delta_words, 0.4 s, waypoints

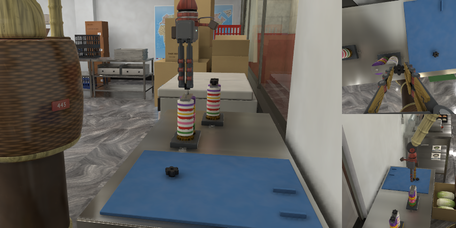R 51 136 964, 1 100 -1, -26 0 -97, 32. Base. Camera 361, 0 25 97, 100 0 0

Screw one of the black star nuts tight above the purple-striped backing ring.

R left 20 down 4 away 38 tipaway 1 ccw 5 close 32 B500500500
